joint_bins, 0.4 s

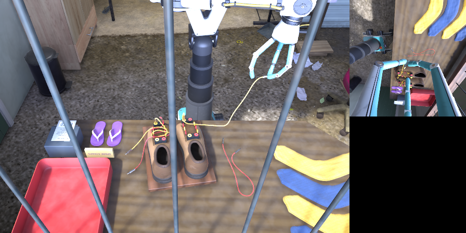R joints 112 1 -96 68 -72 99 -85, 506 125 1156, 1 -13 -99, 87 -49 7, 38, tips 0 -10 200, 0 6 197, -52 30 200. Torso joints 398. Base. Camera 1298 -304 1835, -69 8 -72, 14 99 -2

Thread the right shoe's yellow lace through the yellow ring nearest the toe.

131 157 126 139 118 135 92 33 128 128 128 128 128 128 128 128 128 128 128 128 128
